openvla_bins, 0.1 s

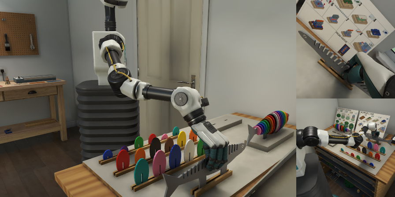R 204 203 715, 1 98 22, 74 14 -65, 0, tips 15 37 125, 20 52 126, 4 51 124, -12 48 122, -27 49 109. Base. Camera 439, -1 -98 -22

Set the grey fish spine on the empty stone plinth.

128 122 127 128 128 128 0 128 128 128 128 128 128 128 128 128 128 128 128 128 128 128 128 128 128
